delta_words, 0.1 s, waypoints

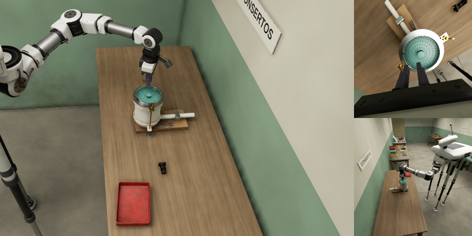R -7 943 1086, 0 100 1, -20 1 -98, 20. Base. Camera 1200, 9 73 68, 99 -13 0

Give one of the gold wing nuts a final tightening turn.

R right 5 up 5 near 27 ccw 15 B500500500
